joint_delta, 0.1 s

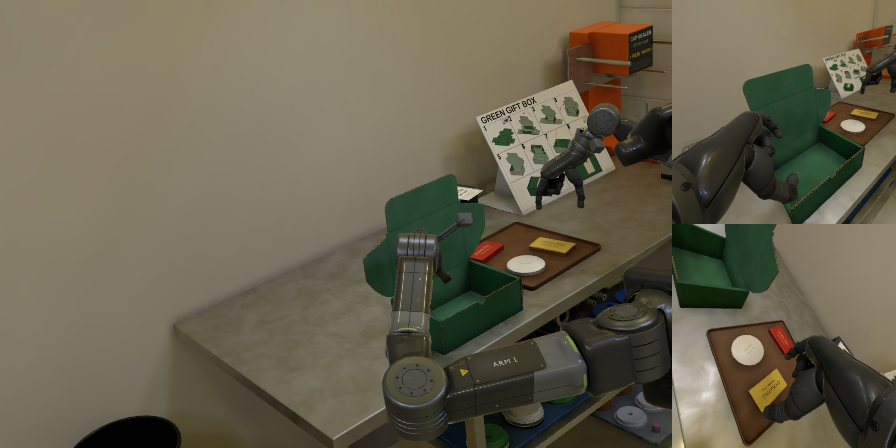R joints 86 59 -50 87 87 -81 -10, 573 -341 144, 0 0 -100, 83 56 0, 55, tips 15 -1 124, 15 94 126, 6 44 74, -10 41 66, -21 39 60. L joints 91 60 -64 113 86 -45 39, 534 123 193, 10 -57 -82, -88 33 -34, 39, tips 15 -9 116, 15 -84 116, 6 -43 74, -10 -41 66, -21 -39 60. Torso joints 181. Base. Camera -492 1163 914, 73 -57 -38, -65 -74 -14

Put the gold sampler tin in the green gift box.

R501499499503498499504501t500500500m500500500r500500499l500500500 L498504501500504502496501t500500500i500500500m500500500r500500499l500500500 B508458508
